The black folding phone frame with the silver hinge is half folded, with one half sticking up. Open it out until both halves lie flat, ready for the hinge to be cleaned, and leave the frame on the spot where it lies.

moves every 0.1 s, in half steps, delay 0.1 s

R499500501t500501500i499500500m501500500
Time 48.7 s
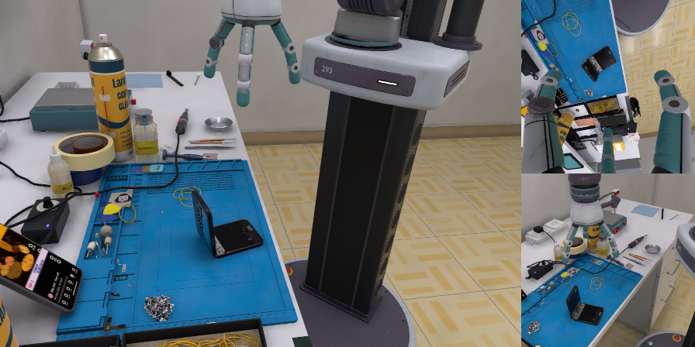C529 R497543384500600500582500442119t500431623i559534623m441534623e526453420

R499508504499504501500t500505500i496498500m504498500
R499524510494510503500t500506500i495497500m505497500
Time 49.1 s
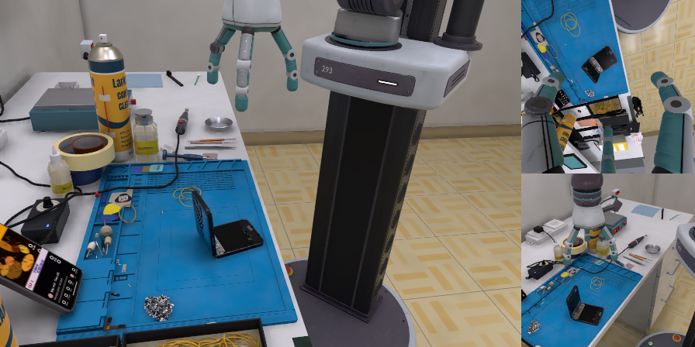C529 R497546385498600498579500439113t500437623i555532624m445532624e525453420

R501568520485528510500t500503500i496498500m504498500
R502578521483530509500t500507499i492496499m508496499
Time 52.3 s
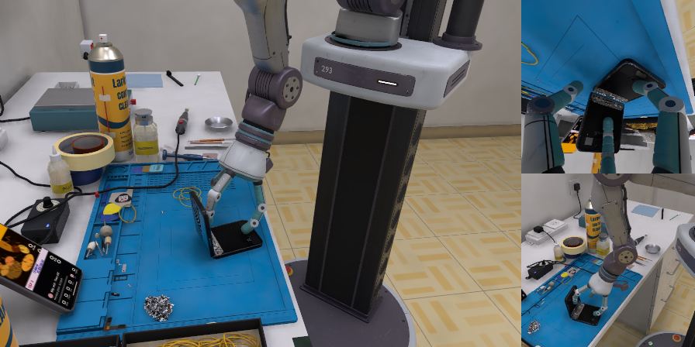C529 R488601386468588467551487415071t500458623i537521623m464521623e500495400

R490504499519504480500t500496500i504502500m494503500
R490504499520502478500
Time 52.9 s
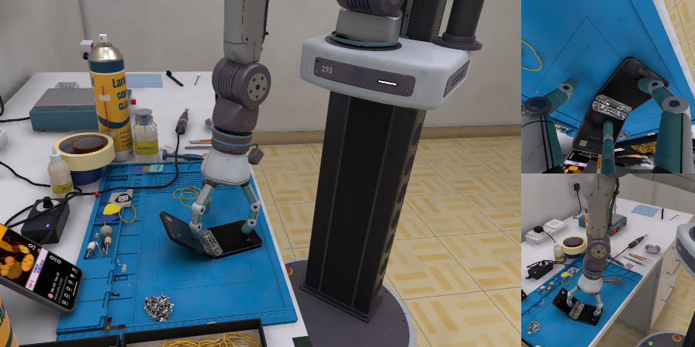C529 R485602386487598487546494411086t500451623i543525623m456525623e501491402

R492508500516500482500t500496500i506503500m493504500
R493510502514500485500i505503500m495503500
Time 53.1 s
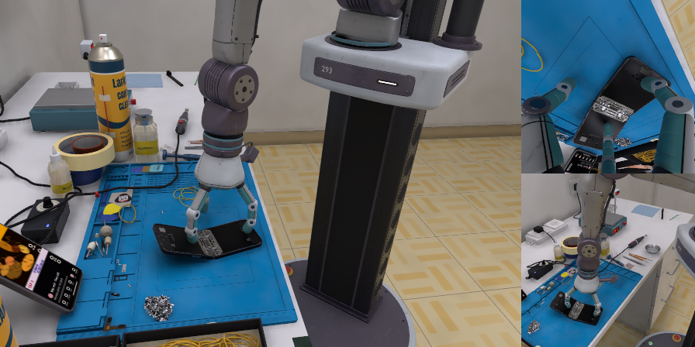C529 R485603386493600493545497411092t500449623i546526623m453527622e500491402

R493510502511500488500
R496510502i499500500
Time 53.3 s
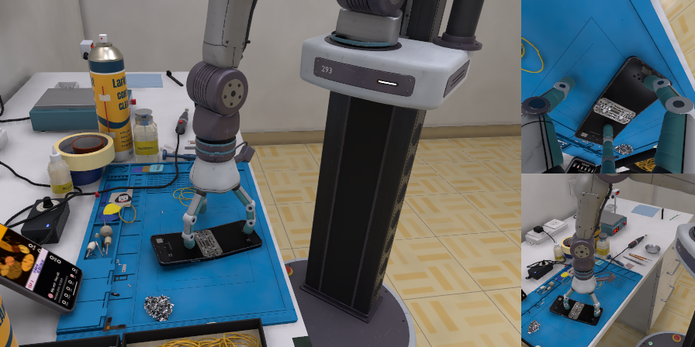C529 R484604386498600498546499411098t500447623i549528623m450529623e499493401

R499508501i498499500m501500500
Ri496498501
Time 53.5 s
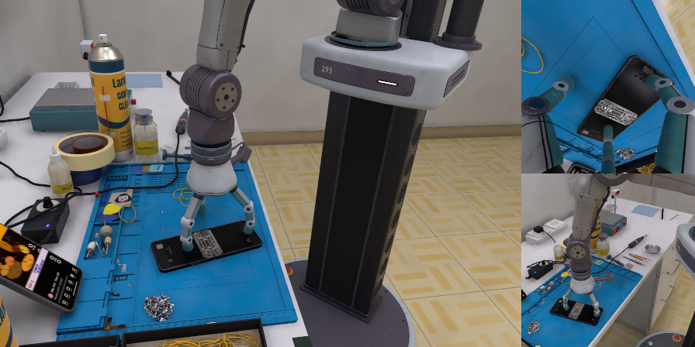C529 R484604386500600500545500411100t500447623i550529623m449529623e499495401

Rm502499500
Ri495497502m503498501
R499506501m504497501
Ri494496501m505497501
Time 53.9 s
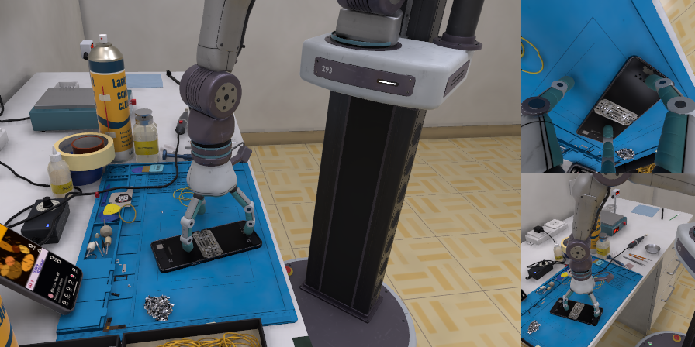C529 R484604386500600500545500411100t500446623i550529622m449529622e499495401

R500494503i493496501m506497501
R502474504i492495501m506496501
R504442507t500496500i500500501m500500501
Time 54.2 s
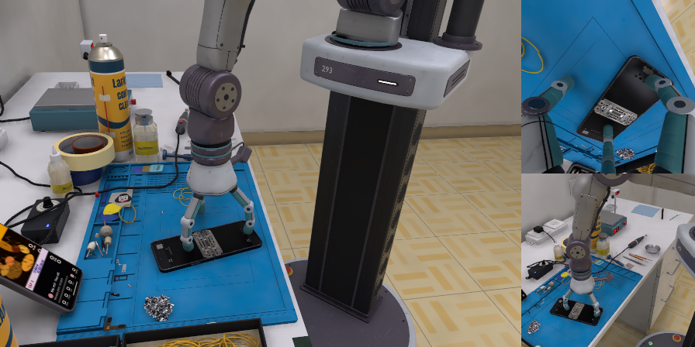C529 R484604386500600500546500411096t500446623i547527623m452528623e499495401

R510414512i505503500m496502500
R521400522t500492500i510506500m492505500
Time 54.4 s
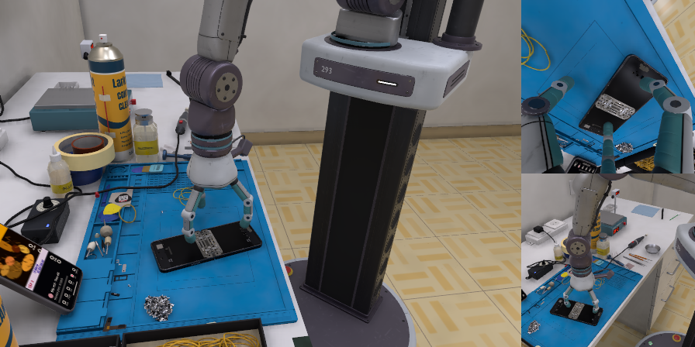C529 R484599386500600500545500411091t500446623i544525623m454526623e500490402

R529396530
R534406534t500491500i510506500m491505500
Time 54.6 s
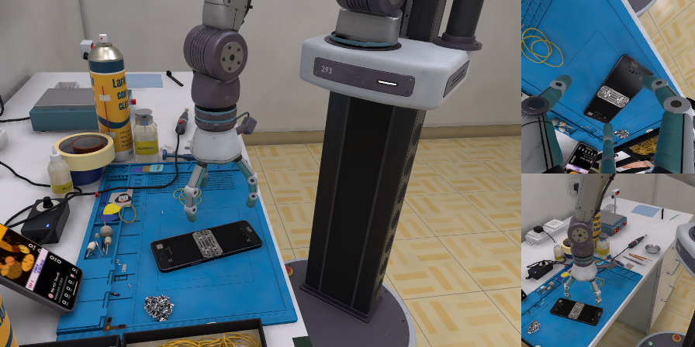C529 R486589388499600500545500411100t500442623i549528624m451528623e503481405

R531424534t500492500i508504500m493504500
R524450527
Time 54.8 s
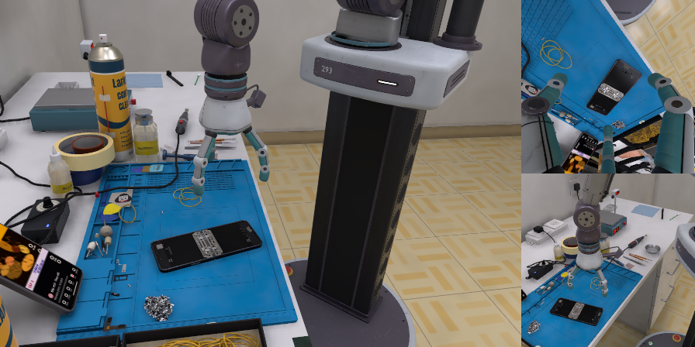C529 R489579391499600499545500411111t500437623i554531624m446531623e507471410

R512476514m498501500
hold
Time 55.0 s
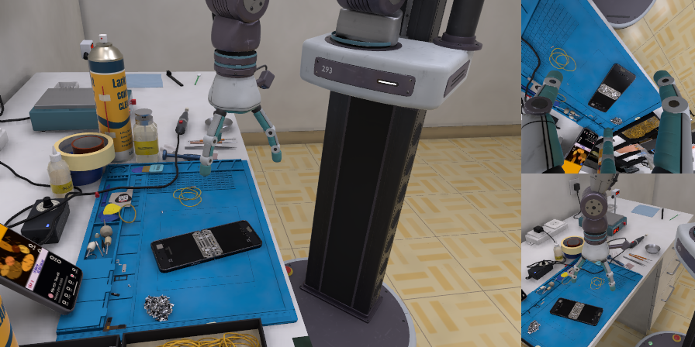C529 R492574394499600499545500411119t500432623i559534623m441534623e511466413

hold
hold
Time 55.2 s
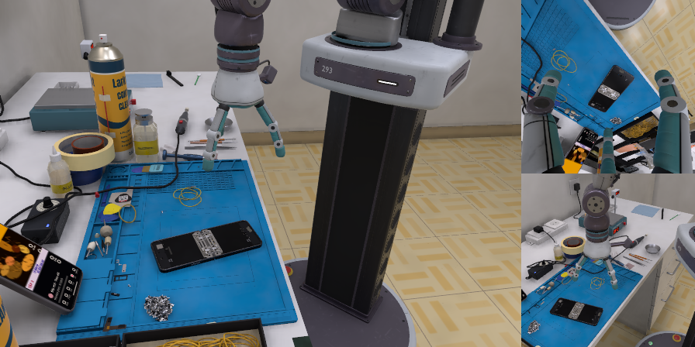C529 R493573395499600500545500411119t500431623i560534624m441534623e511465413

R500500503
hold
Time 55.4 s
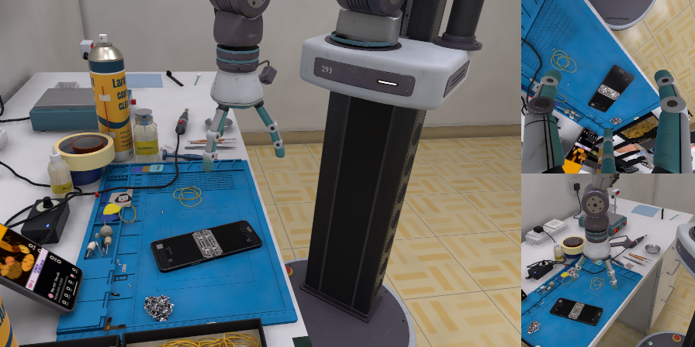C529 R493573395500600500545500411119t500431623i560534624m441534623e511465413

hold
hold
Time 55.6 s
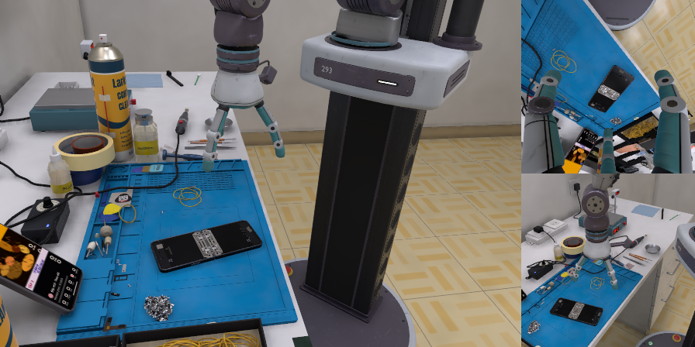C529 R493573395500600500545500411119t500431623i560534624m441534623e511465413

hold
hold
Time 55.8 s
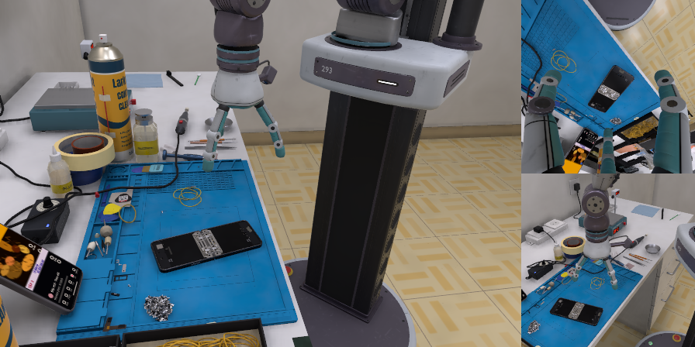C529 R493573395500600500545500411119t500431623i560534624m441534623e511465413

hold
hold
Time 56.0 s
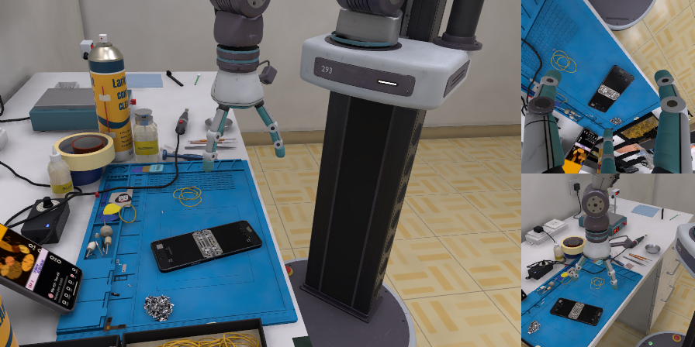C529 R493573395500600500545500411119t500431623i560534624m441534623e511465413

done
